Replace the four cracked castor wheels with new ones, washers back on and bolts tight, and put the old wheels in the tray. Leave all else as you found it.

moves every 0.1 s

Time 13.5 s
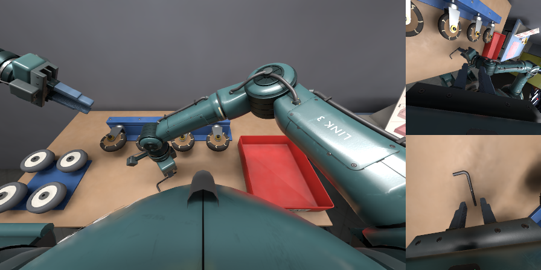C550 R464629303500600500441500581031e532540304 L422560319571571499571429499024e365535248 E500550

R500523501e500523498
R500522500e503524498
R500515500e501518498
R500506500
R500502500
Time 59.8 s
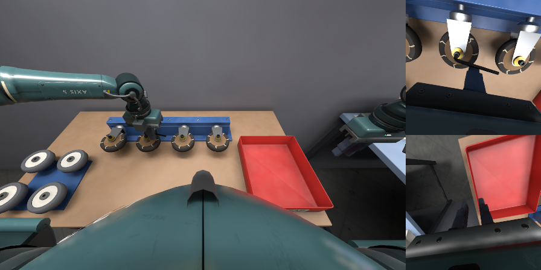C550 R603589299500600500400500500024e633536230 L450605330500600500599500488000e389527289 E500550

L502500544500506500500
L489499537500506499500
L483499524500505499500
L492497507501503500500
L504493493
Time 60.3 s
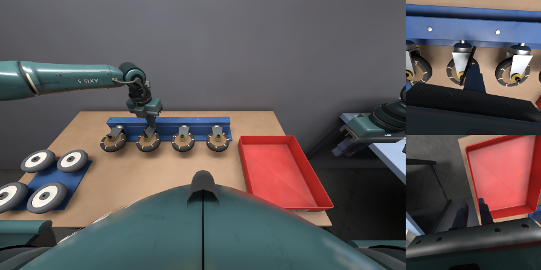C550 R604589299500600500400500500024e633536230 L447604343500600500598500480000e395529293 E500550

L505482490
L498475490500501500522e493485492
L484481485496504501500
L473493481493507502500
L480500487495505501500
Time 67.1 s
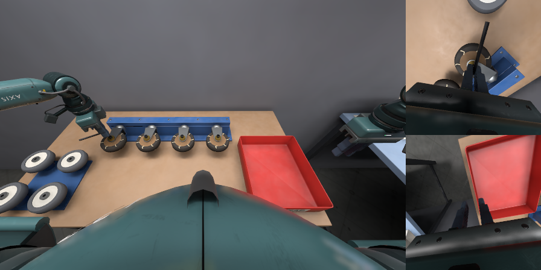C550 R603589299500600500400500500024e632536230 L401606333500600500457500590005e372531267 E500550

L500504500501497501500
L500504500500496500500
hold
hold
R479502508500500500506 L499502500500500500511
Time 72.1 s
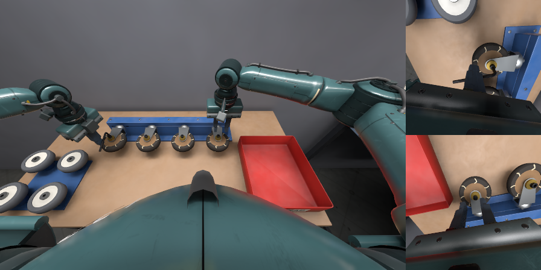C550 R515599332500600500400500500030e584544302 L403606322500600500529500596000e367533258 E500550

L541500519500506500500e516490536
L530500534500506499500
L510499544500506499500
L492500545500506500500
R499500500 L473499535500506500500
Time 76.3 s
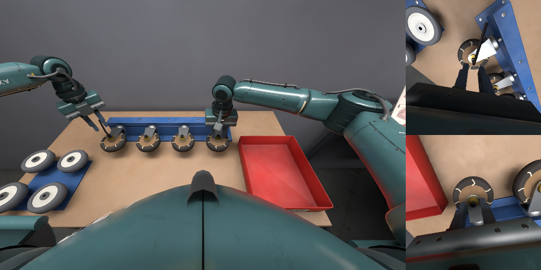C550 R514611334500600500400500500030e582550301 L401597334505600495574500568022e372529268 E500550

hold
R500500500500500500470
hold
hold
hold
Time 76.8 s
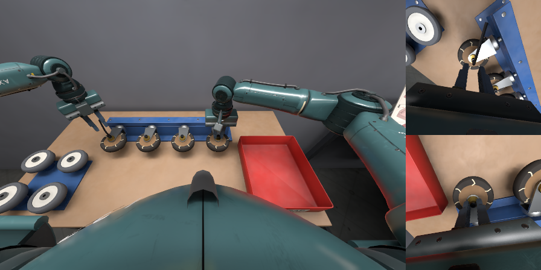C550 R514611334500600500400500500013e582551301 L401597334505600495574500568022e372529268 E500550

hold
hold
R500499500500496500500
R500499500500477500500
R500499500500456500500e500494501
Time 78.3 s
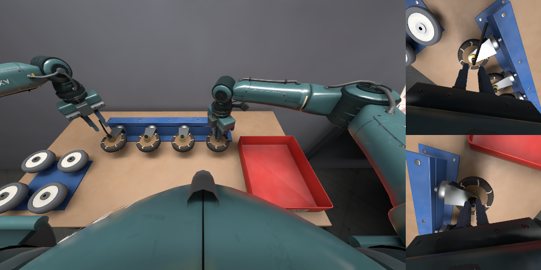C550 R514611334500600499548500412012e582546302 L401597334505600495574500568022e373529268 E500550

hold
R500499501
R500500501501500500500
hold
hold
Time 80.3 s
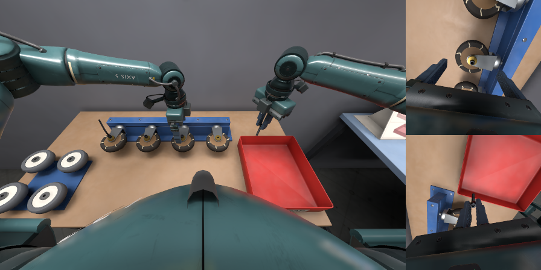C550 R554591330500600500549500413012e611537283 L480601334499600499503501600110e412524302 E500550

R548501495 L554505500500485499500
R548500495 L554505500500485499500
R545500496e520498472 L554505500501484500500
R528500498e511497482 L554505499501485500500
L550505500500482499500
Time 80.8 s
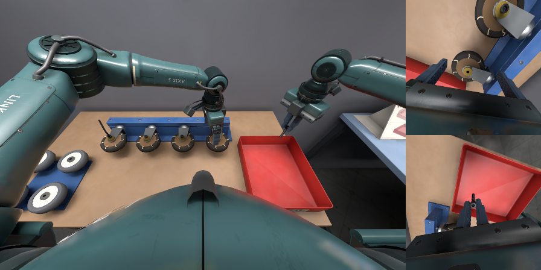C550 R574591327500600500549500413012e622537269 L509604333500600500474500597110e439528308 E500550

R500500500 L530503500500468499500
L510501501500453500500
L500500501500446500500
L499500500500445499500
L499500500500445499500e501491499
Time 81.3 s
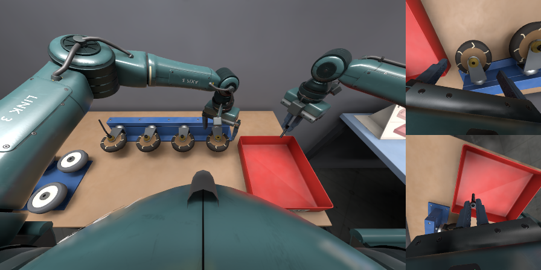C550 R574591327500600500549500413012e622537269 L514605333500600500408500539110e447528308 E500550

L499499500500448500500
L500499500500468500500
L500500500500489500500
hold
hold
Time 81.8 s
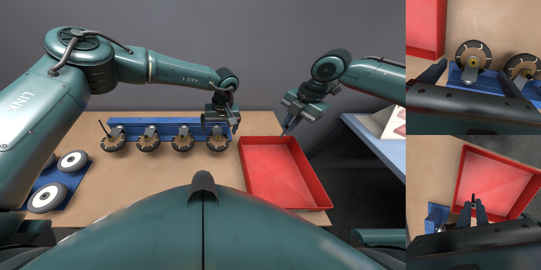C550 R574591327500600500549500413012e622537269 L514605333500600500400500501110e448525308 E500550

L500517499
L500533498
L500537499
L500532500
L499520500
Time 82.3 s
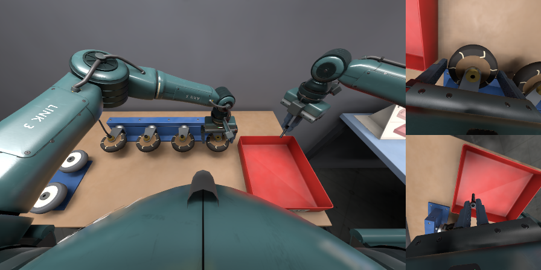C550 R574591327500600500549500413012e622537269 L514620333500600500400500501110e450533308 E500550

L500508500
hold
hold
L500500500500500500476
hold
hold
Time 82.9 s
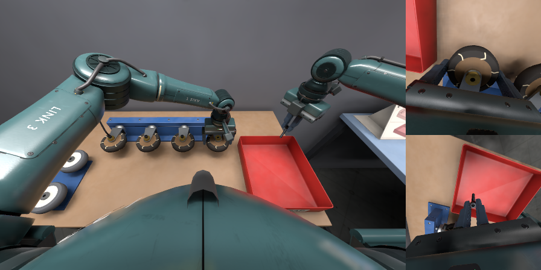C550 R574591327500600500549500413012e622537269 L514621333500600500400500501100e450535308 E500550

hold
hold
hold
L500500494
L500500486
L500500477
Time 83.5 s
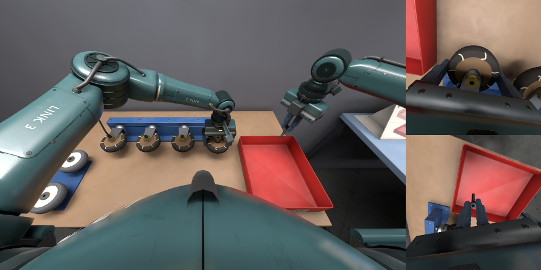C550 R574591327500600500549500413012e622537269 L514621330500600500400500501099e450534308 E500550

L500500472
L500500469
L499500468
L493504462
L485509458
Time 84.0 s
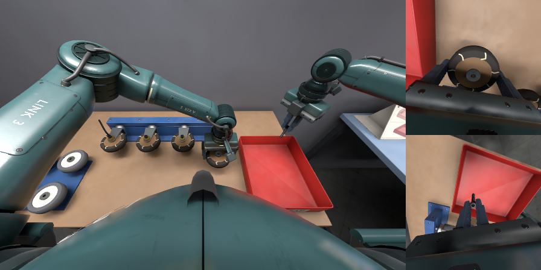C550 R574591327500600500549500413012e622537269 L513622313500600501400500501099e447530308 E500550

L475516461
L468521469e483501501
L469525476e486505501
L475527481499500501500e491509501
L486522489
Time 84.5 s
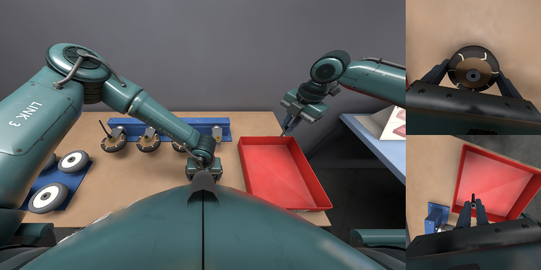C550 R574592327500600500549500413012e622537269 L498634297500600500400500501099e440532309 E500550

R500499500 L496513497500500500511
L500506500500500500500
hold
hold
hold
hold
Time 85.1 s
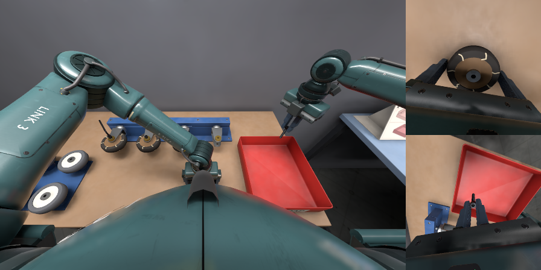C550 R574591327500600500549500413012e622537269 L497638296500600500400500501110e440534309 E500550

L500485500
L498470500
L488461502
L475461504
L462467505e457471488
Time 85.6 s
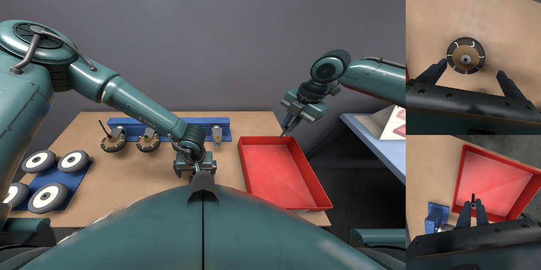C550 R574591327500600500549500413012e622537269 L489621297500600500400500501110e431523307 E500550

L452474506e451475483
L449478507e446481478
L449479507e439494473
L449480506e435505467
L447481507e437511461
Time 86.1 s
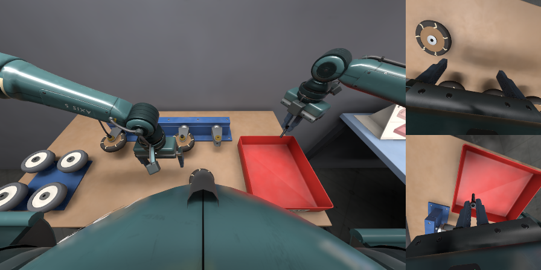C550 R574591327500600500549500413012e622537269 L462608301500600500400500501110e400516294 E500550

L446486508e443516457
L446491508e451517455
L444496508e456521452
L444498506
L445501497500500500500
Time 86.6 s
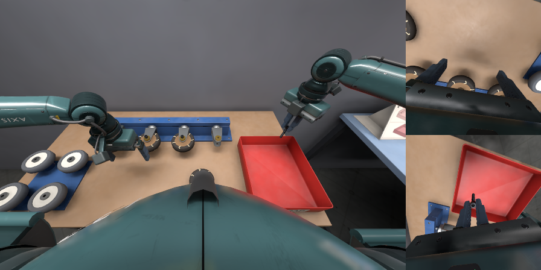C550 R574591327500600500549500413012e622537269 L432605305500600500400500501110e373526269 E500550

L447502488e473524442
L447504482
L448506480
L448507479
L449508479
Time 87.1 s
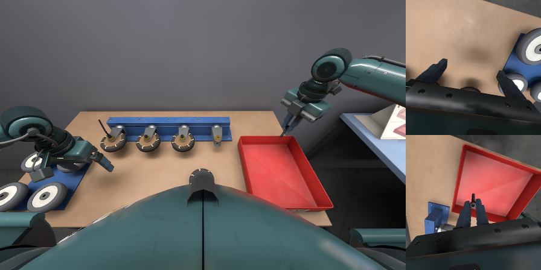C550 R574591327500600500549500413012e622537269 L404607295501600500400501501110e363538236 E500550

L448508479
L448508479e506517452
L448508479e508515457
L449507480501500501500e510513464
L449507479e510509470
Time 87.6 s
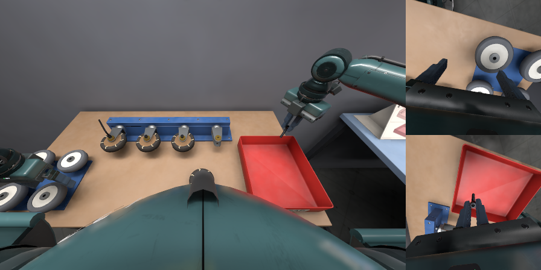C550 R574591327500600500549500413012e622537269 L375611283500600500400500501110e366547211 E500550

L453507481e508505478
L470505488e504502490
L490501496e501500498
Le500500501
hold
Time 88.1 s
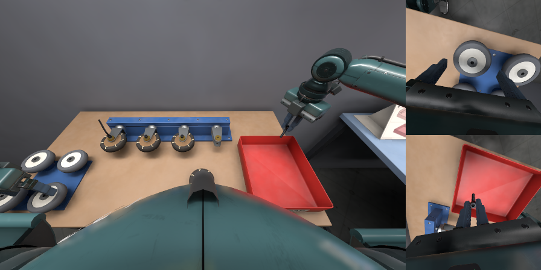C550 R574591327500600500549500413012e622537269 L365613279500600500400500501110e368549205 E500550

hold
L501512500
L502524499
L501529499e498500506
L500528500e498502507
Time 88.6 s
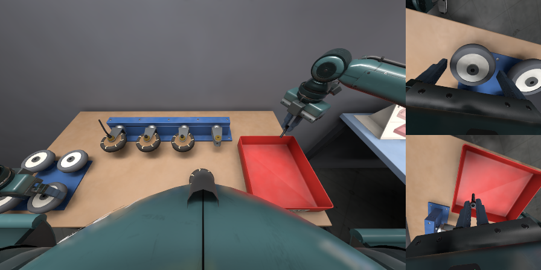C550 R574591327500600500549500413012e622537269 L366622279500600500400500501110e368548206 E500550

L500519500
L500508500
hold
hold
L500500500500500500476
hold
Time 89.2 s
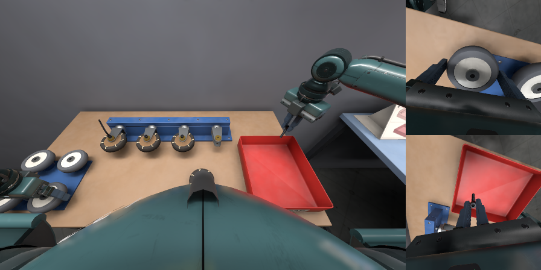C550 R574591327500600500549500413012e622537269 L365626279500600500400500501105e367548207 E500550

hold
hold
hold
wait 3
L500492500
L500485500
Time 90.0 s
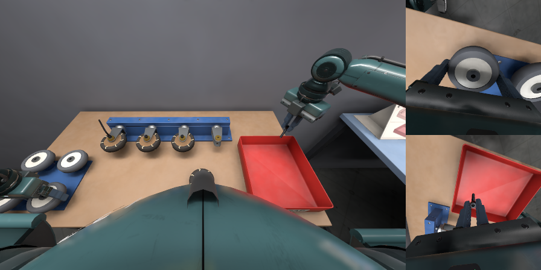C550 R574591327500600500549500413012e622537269 L366625279500600500400500501099e368548207 E500550

L500479500
L502474501
L515473507e500503502
L529476513
L540487518
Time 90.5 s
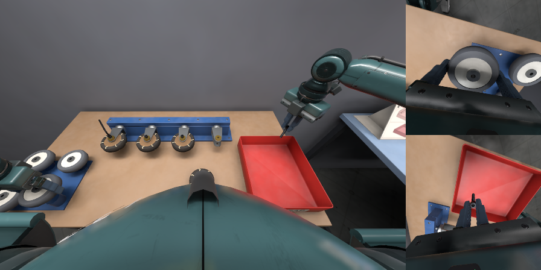C550 R574591327500600500549500413012e622537269 L372612282500600500400500501099e368549207 E500550

L547498520
L549503521
L548503521
L549503521
L550503521
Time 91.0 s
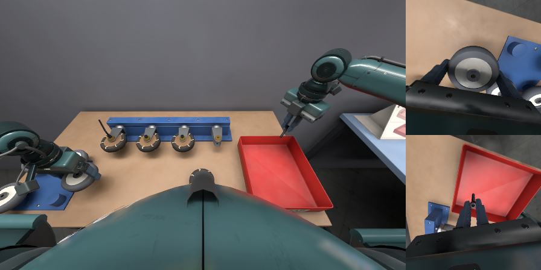C550 R574591327500600500549500413012e622537269 L398613293499600500400499501099e363541229 E500550

L550503521
L551503520
L550503517499500499500
L551502515
L552502512e524491556
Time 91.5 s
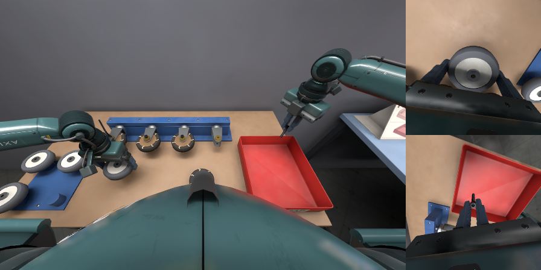C550 R574591327500600500549500413012e622537269 L426615302500600499400500501099e369534261 E500550

L553503509e529493554
L554503506e533495551
L554503503e537501547
L554502501e540503543
L553502501e543503539
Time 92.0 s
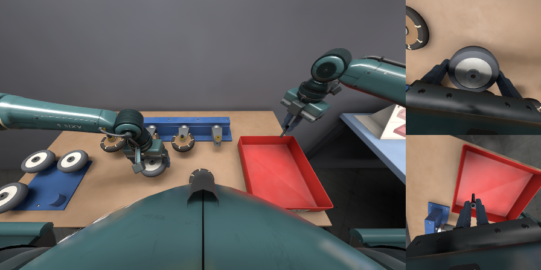C550 R574591327500600500549500413012e622537269 L455617305500600500400500501099e388533288 E500550

L553503500500500500500
L554503500
L553503499
L552502499
L553502500
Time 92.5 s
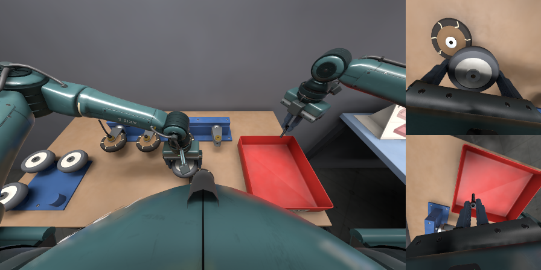C550 R574591327500600500549500413012e622537269 L484619304500600499400500501099e414537304 E500550

L554503500e551507514
L554503501e552507510
L551503505e549506506
L538502522e535507502
L524500537e521507500
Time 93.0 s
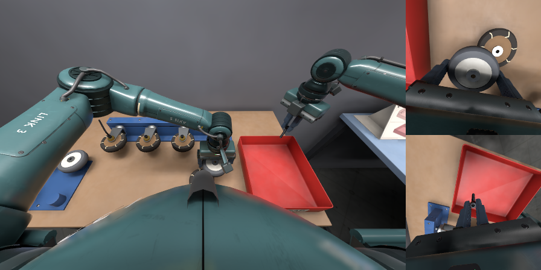C550 R574591327500600500549500413012e622537269 L511621308499600499400499501099e440541309 E500550

L510499537e512502500
L502500529e505500500
L499499516e501501500
L499499506
hold
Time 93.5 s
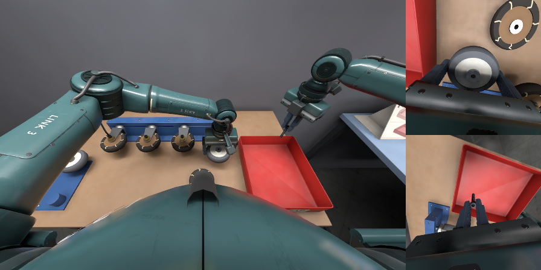C550 R574591327500600500549500413012e622537269 L514621320500600499400500501099e444542309 E500550

hold
L500499508
L501499515
L501499512
L500499507501500500500
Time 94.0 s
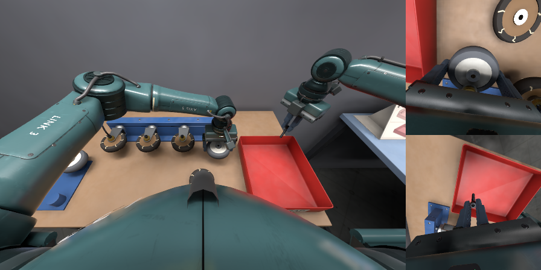C550 R574591327500600500549500413012e622537269 L514621325500600499400500501099e445543308 E500550

hold
L500499502
L500499503
L500499505
L500499510
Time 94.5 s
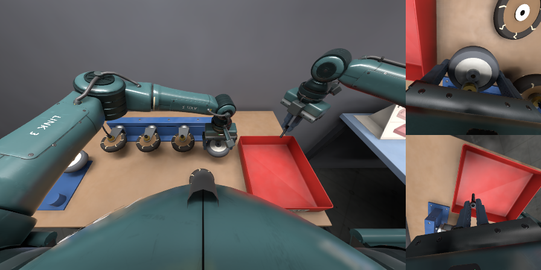C550 R574591327500600500549500413012e622537269 L514621327500600500400500501099e445543309 E500550

L500500513
L500500514
L500499511
L500499507
hold
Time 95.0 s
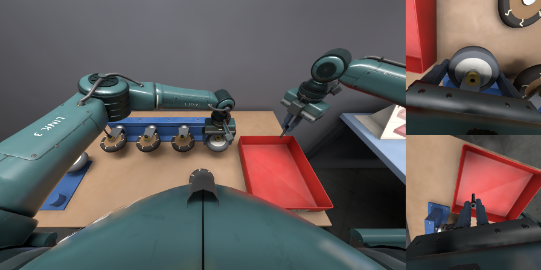C550 R574591327500600500549500413012e622537269 L514621333500600500400500501099e447543308 E500550

hold
hold
L500500500500500500511
hold
hold
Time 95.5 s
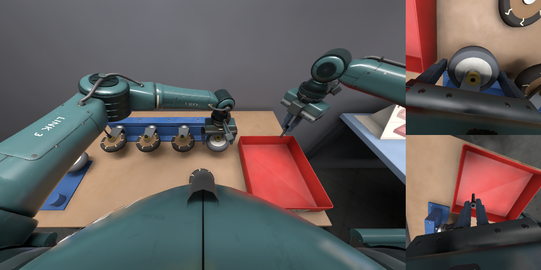C550 R574591327500600500549500413012e622537269 L514621333500600500400500501110e447544308 E500550

hold
L500492500
L500477500
R487500501 L495464499
R465500503 L487458498
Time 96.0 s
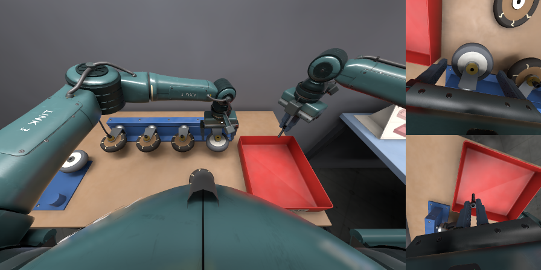C550 R570591328500600500549500413012e621537270 L513609333500600500400500501110e444539309 E500550

R449500505 L473465498
R445499506 L458481498
R445499506e469498535 L450492497
R445500506e466497533 L447496497
R445501506e462499532 L446497497
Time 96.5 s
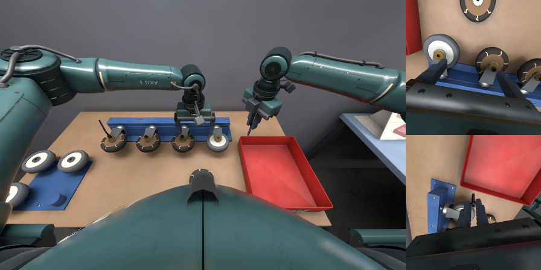C550 R540591331500600500549500413012e606537289 L489601332500600501400500501110e422531306 E500550

R446504506e460502529 L447497497
R446506506e457502527 L447496496
R446508505e456502523 L447496496
R458507504 L447496497
R480504502 L446496497
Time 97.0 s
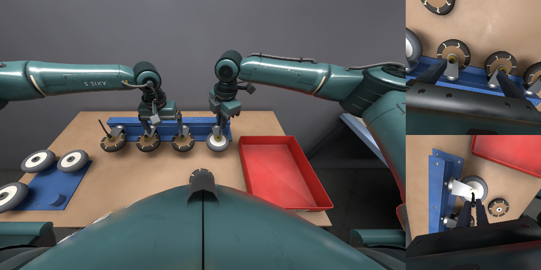C550 R514594334500600500549500413012e584538302 L460599330500600500400500501110e398530295 E500550

L447496497
L448496497e468498470
L447496497500500500500e469497467
R500499500 L447496497
L447496497
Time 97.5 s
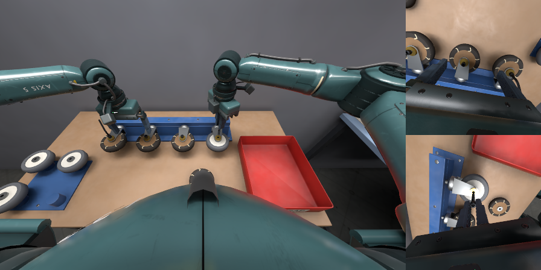C550 R514594334500600500549500413012e583538302 L430597329500600500400500501110e379529278 E500550

L447496497
L459497497
L480499498
hold
hold
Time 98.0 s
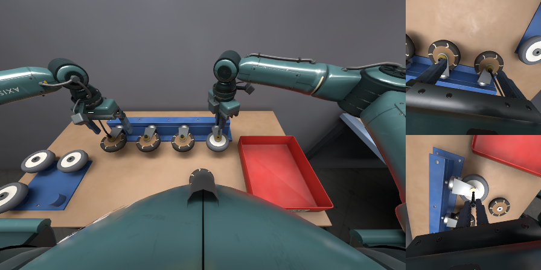C550 R514594334500600500549500413012e583538302 L417595328500600500400500501110e372531268 E500550

hold
R500507500
R500513500
R500512500
R500508499
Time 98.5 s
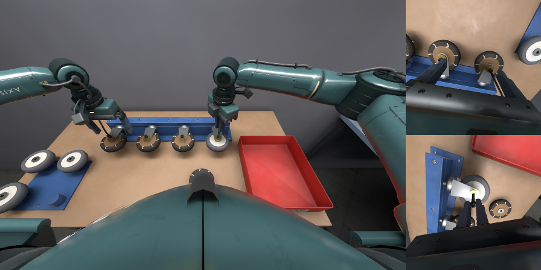C550 R514599334500600500549500413012e583540302 L417596328500600500400500501110e372531268 E500550

R500506500
R500506500
R500506500
R500506500
hold
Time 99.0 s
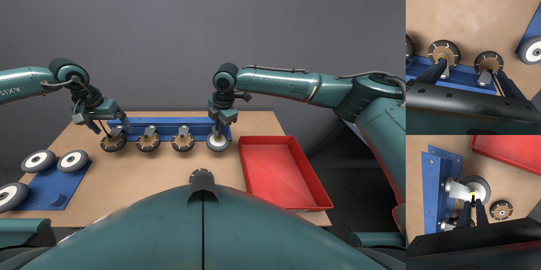C550 R514602334500600500549500413012e583542302 L417596328500600500400500501110e372531268 E500550

hold
hold
R500509500
R500518500
R500519500
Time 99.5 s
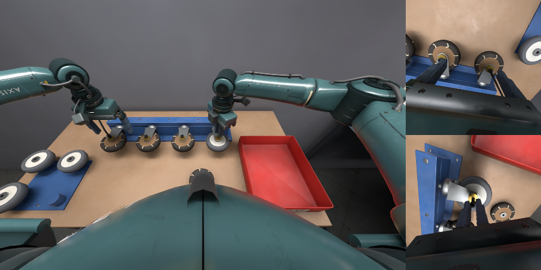C550 R514607334500600500549500413012e583544302 L417596328500600500400500501110e372531268 E500550

R500515500
R500511500
R500507501500504500500
R500504500500523500500
R500501501501544500500e500500500
